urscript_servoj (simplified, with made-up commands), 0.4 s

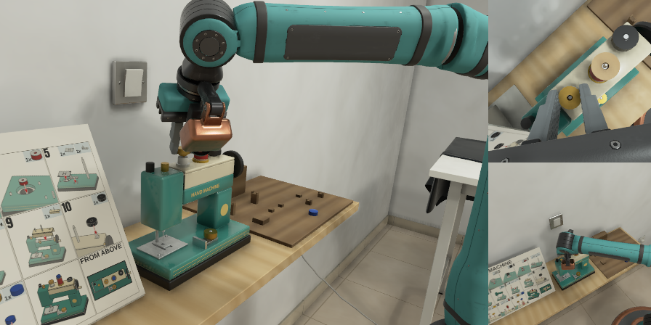R joints -47 -5 99 -27 79 -105, 526 354 228, 42 -19 -89, -42 -91 0, 25. Base. Camera -19 846 405, 61 -75 -27, -76 -65 7
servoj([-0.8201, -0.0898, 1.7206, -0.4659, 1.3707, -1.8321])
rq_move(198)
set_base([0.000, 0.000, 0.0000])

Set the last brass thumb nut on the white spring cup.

servoj([-0.8194, -0.0883, 1.7198, -0.4658, 1.3712, -1.8331])
rq_move(163)
set_base([0.000, 0.000, -0.0002])
